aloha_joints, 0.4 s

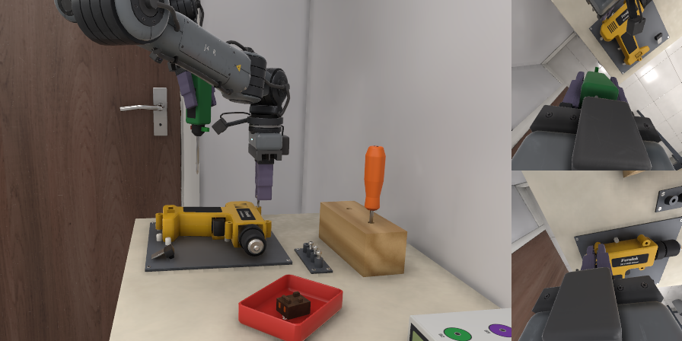R joints 2 -1 -46 76 -2 -78 48, 312 33 69, 0 0 -100, 0 -100 0, 8. L joints -34 38 -11 138 -60 -58 48, 197 172 240, 20 -26 -95, -76 -65 1, 46. Torso joints 702. Base. Camera 126 -878 297, 18 96 -19, 98 -18 2
[-0.591, 0.655, -0.199, 2.400, -1.054, -1.009, 0.835, 0.49, 0.029, -0.019, -0.801, 1.332, -0.030, -1.366, 0.832, 0.08, 0.702, 0.000, 0.000, 0.000]

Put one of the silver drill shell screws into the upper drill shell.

[-0.591, 0.656, -0.198, 2.403, -1.057, -1.009, 0.839, 0.39, 0.038, -0.029, -0.804, 1.272, -0.026, -1.321, 0.830, 0.00, 0.702, 0.000, 0.000, 0.000]
